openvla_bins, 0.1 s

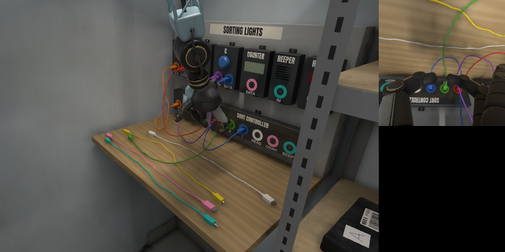R 68 5 816, 22 72 66, -72 -33 61, 19, tips 0 -23 158, 30 123 159, 0 20 160, -30 125 157. Camera 447, 3 -92 -40

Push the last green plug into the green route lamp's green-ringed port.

111 127 122 128 120 126 33 128 128 128 128 128 128 128 128 128 128 128 128
